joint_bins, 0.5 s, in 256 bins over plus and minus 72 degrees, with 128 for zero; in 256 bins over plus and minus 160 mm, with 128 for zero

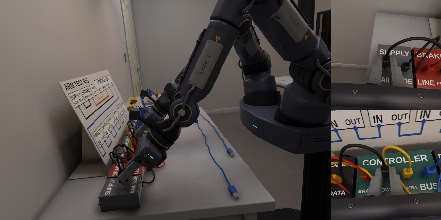R joints -57 77 -48 90 16 -3 29, 627 24 83, 74 -1 -67, -1 -100 0, 12. L joints 3 45 -21 100 -35 -18 18, 628 322 89, 75 -1 -67, -1 -100 1, 12. Torso joints 535. Base. Camera 505 812 371, 0 -97 -25, -99 2 -10

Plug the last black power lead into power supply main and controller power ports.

128 130 128 128 129 127 128 0 128 131 127 127 129 126 127 0 128 128 128 128
